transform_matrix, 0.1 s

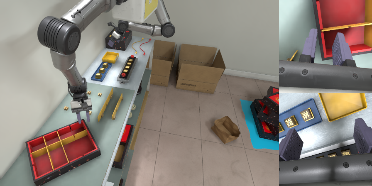R 231 -151 193, 45 1 -89, -9 -99 -5, 94. L 62 567 125, -28 40 -87, 81 58 1, 30. Camera -369 1058 835, 22 -72 -65, -94 -33 5
right matrix: 0.887 -0.088 0.453 0.231 -0.101 -0.995 0.006 -0.151 0.450 -0.051 -0.891 0.193; gripper: 0.094
left matrix: -0.511 0.814 -0.276 0.062 0.708 0.580 0.402 0.567 0.488 0.010 -0.873 0.125; gripper: 0.030

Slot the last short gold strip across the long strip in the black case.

right matrix: 0.887 -0.087 0.453 0.231 -0.101 -0.995 0.006 -0.151 0.450 -0.051 -0.891 0.193
left matrix: -0.429 0.873 -0.233 0.045 0.762 0.488 0.426 0.515 0.485 0.005 -0.874 0.124
